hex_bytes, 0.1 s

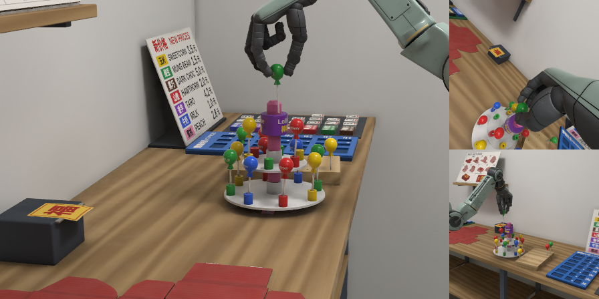R 98 190 1426, 1 100 0, -100 1 2, 20, tips 20 37 149, 31 76 150, 8 77 150, -14 52 67. Base. Camera 1324, 0 24 97, 100 2 0

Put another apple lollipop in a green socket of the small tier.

8358388EB7FC8077B4F40800800800800800800800800800800800800800800800
